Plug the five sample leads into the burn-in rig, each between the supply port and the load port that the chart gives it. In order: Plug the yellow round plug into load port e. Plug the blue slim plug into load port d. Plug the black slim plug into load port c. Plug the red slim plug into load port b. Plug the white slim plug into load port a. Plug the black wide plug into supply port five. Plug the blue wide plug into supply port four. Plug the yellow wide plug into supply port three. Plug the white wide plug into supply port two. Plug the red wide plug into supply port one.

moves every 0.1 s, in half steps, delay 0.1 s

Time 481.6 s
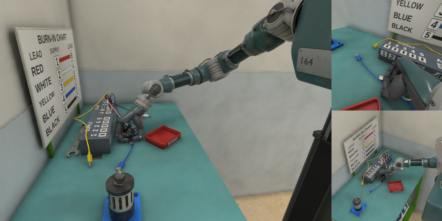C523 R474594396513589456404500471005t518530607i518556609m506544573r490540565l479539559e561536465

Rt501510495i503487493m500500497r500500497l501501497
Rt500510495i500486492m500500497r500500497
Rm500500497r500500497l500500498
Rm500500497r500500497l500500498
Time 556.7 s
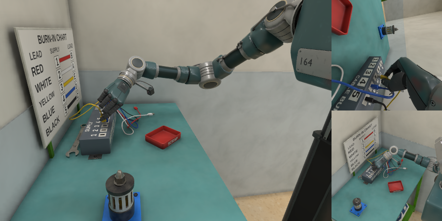C523 R452569398434572479523493403000t518539624i517556625m506545563r490543556l478542551e552542454

R509504505501498530500
R507502501499498523500
R506502499500498513500
R504502498501498506500
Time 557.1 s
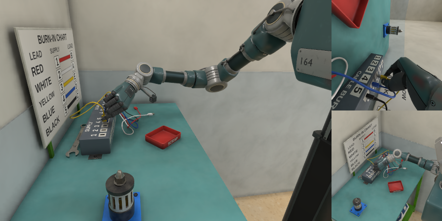C523 R453570399422558477526497403000t518539624i517556625m506545563r490543556l478542551e559545455

R504500498500500503500t502526488
hold
hold
R501498498
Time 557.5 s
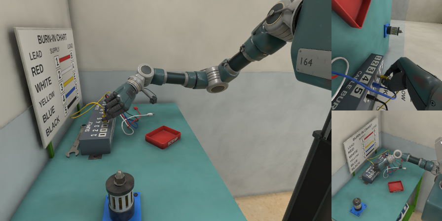C523 R453570399421557477526498403000t517539624i517556625m506545563r490543556l478542551e560546455

R501498498501498498500
R501498496505496497500
R501500496508496494500
R502500494508496494500
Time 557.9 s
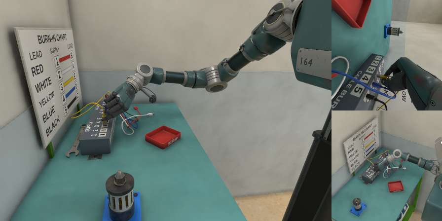C523 R453570398422559477528500404000t517539624i517556625m506545563r490543556l478542551e559546455

R501500496
R503500497501498498500
R503502497
R503502497
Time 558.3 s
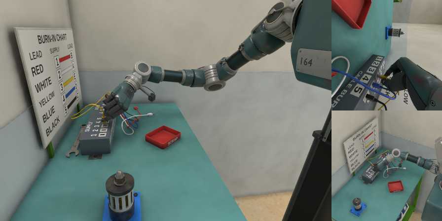C523 R453571398424561478529501404000t517539624i517556625m506545563r490543556l478542551e557544455

R501504498
hold
R503502500
hold
